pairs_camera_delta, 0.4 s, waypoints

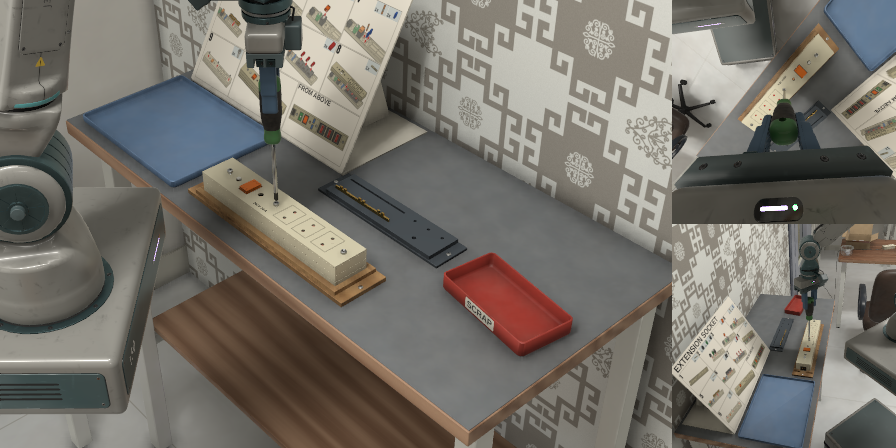R -88 -173 1429, 1 80 60, 3 -60 80, 31. Base. Camera 951, -1 -80 -60

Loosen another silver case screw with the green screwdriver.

position x=-2 y=-2 z=-1 rotation rx=+0.8 ry=+41.5 rz=+31.3 grip=-9 | base forward=+0 left=+0 turn_left=+0.0
